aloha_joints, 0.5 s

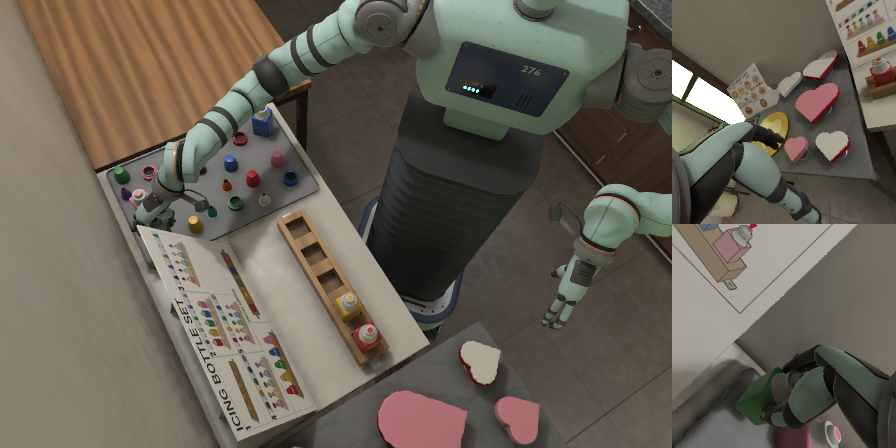R joints 7 45 12 83 45 -78 57, 435 -588 95, 1 0 -100, 73 -68 0, 39, tips 12 14 104, 17 65 105, 3 65 105. L joints 71 79 -80 143 68 -87 117, 375 208 245, 0 0 -100, -100 0 0, 81, tips 13 10 103, 18 -89 104, 3 -90 105. Torso joints 343. Base. Camera 800 -135 1137, -44 -8 -90, -31 95 7
[1.247, 1.371, -1.394, 2.496, 1.180, -1.523, 2.040, 1.00, 0.013, 0.010, 0.103, 0.018, -0.089, 0.104, 0.003, -0.090, 0.105, 0.120, 0.780, 0.207, 1.450, 0.777, -1.358, 0.987, 0.48, 0.012, 0.014, 0.104, 0.017, 0.065, 0.105, 0.003, 0.065, 0.105, 0.343, 0.000, 0.000, 0.000]

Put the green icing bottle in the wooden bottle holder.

[1.247, 1.370, -1.394, 2.494, 1.180, -1.521, 2.038, 1.00, 0.013, 0.010, 0.103, 0.018, -0.089, 0.104, 0.003, -0.090, 0.105, -0.080, 0.682, 0.242, 1.927, 0.802, -1.678, 1.250, 0.30, 0.014, 0.034, 0.100, 0.017, 0.050, 0.102, 0.003, 0.057, 0.103, 0.343, 0.000, 0.000, 0.000]
